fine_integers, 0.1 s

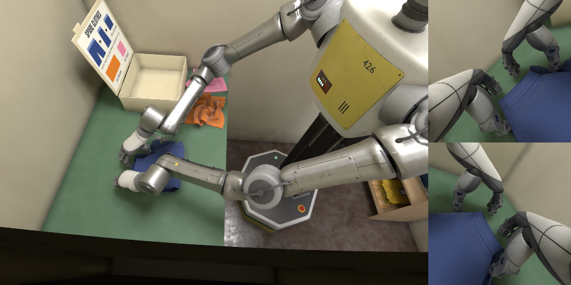R 779 -157 820, 6 2 -100, 96 28 7, 74, tips 11 6 134, 25 96 135, 6 96 135, -11 97 131. L 808 -45 822, 11 -7 -99, -84 53 -14, 75, tips 11 -6 134, 25 -96 135, 6 -96 135, -11 -97 131. Base. Camera 609 308 1654, -17 -47 -87, -96 29 3
77877,-15679,81997,18644,24756,805,7408,1124,585,13413,2526,9613,13516,645,9612,13500,-1143,9688,13117,80840,-4496,82163,-14826,26906,-1858,7461,1121,-565,13406,2473,-9648,13503,649,-9642,13512,-1127,-9703,13141,0,0,0

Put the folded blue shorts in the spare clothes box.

77879,-15679,81994,18643,24759,805,7412,1103,581,13410,2523,9624,13515,641,9631,13502,-1138,9708,13117,80682,-4323,82279,-14826,26906,-1857,7452,1103,-579,13406,2470,-9669,13502,645,-9662,13513,-1123,-9722,13141,20,3,-1
